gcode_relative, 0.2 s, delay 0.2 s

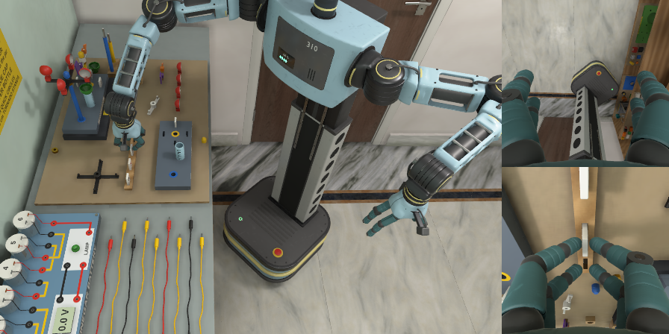R 502 -330 57, -14 -16 -98, 75 -66 0, 7, tips 19 -11 131, 19 12 131, -19 12 131, -19 -12 131. L 252 470 239, 0 0 -100, 77 -64 0, 112, tips 19 66 131, 19 -66 131, -19 -66 131, -19 66 131. Base. Camera 941 525 1139, -48 -38 -79, -70 71 8

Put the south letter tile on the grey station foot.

T1 G91 G1 X0.0 Y0.0 Z0.0 A0.0 B0.0 C0.0 S0.0
T1 M100 (index) 0.0 0.8 -1.0
T1 M100 (middle) 0.0 -2.5 -0.5
T1 M100 (ring) 0.0 2.5 -0.5
